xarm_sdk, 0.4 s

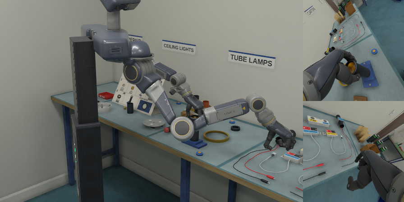R 585 -500 193, 0 1 -100, 92 -40 0, 34, tips 15 13 111, 15 81 112, 7 43 74, -10 40 66, -21 39 59. L 466 47 137, 1 1 -100, -59 80 0, 40, tips 16 -19 124, 24 -73 125, 6 -75 125, -10 -40 59, -21 -40 54. Base. Camera -346 -1639 858, 30 90 -31, 95 -32 0
right.set_servo_cartesian([584.6, -499.7, 192.6, -179.8, -0.3, 66.6])
right.set_gripper_position(304)
right.move_thumb(15.4, 12.8, 110.7)
right.move_index(15.0, 80.9, 111.6)
right.move_middle(6.6, 43.5, 74.1)
right.move_ring(-10.0, 39.7, 65.9)
right.move_little(-21.0, 39.0, 59.1)
left.set_servo_cartesian([465.8, 47.5, 137.3, 180.0, 1.1, -143.5])
left.set_gripper_position(351)
left.move_thumb(15.7, -19.3, 124.2)
left.move_index(24.3, -72.7, 125.4)
left.move_middle(6.4, -75.4, 125.4)
left.move_ring(-9.9, -40.4, 59.2)
left.move_little(-21.5, -39.9, 53.5)
base.move(0.0, 0.0, 0.0)

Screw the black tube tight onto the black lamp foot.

right.set_servo_cartesian([584.7, -499.9, 192.4, -179.8, -0.3, 66.6])
right.set_gripper_position(306)
right.move_thumb(15.3, 12.6, 110.7)
right.move_index(14.7, 81.0, 111.6)
right.move_middle(6.6, 43.5, 74.2)
right.move_ring(-10.4, 39.8, 65.3)
right.move_little(-21.4, 39.1, 58.7)
left.set_servo_cartesian([467.7, 48.6, 136.8, 180.4, 1.2, -171.5])
left.set_gripper_position(221)
left.move_thumb(15.9, -37.4, 120.4)
left.move_index(22.9, -63.7, 123.5)
left.move_middle(6.3, -65.1, 123.1)
left.move_ring(-9.9, -41.9, 56.2)
left.move_little(-21.6, -41.4, 50.7)
base.move(0.0, -0.1, 0.0)
